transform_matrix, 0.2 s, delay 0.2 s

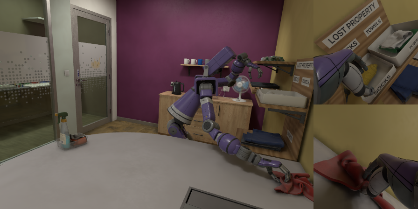R 482 -686 26, 54 -31 -78, 75 -24 61, 21, tips 15 30 124, 21 65 125, 4 66 125, -13 61 122. L 499 118 513, 15 -10 -98, -82 54 -18, 47, tips 15 -16 124, 21 -78 125, 4 -78 125, -12 -78 121. Base. Camera -28 -1705 617, -18 96 -22, 98 19 4
right matrix: 0.376 0.754 0.539 0.482 0.920 -0.235 -0.314 -0.686 -0.110 0.614 -0.782 0.026; gripper: 0.021; thumb: 0.015 0.030 0.124; index: 0.021 0.065 0.125; middle: 0.004 0.066 0.125; ring: -0.013 0.061 0.122
left matrix: -0.548 -0.822 0.152 0.499 -0.836 0.539 -0.102 0.118 0.002 -0.183 -0.983 0.513; gripper: 0.047; thumb: 0.015 -0.016 0.124; index: 0.021 -0.078 0.125; middle: 0.004 -0.078 0.125; ring: -0.012 -0.078 0.121
base: 0.000 0.000 0.000

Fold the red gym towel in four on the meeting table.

right matrix: 0.376 0.753 0.541 0.489 0.920 -0.235 -0.313 -0.668 -0.108 0.615 -0.781 0.027; gripper: 0.022; thumb: 0.015 0.029 0.124
left ring: -0.013 -0.079 0.121
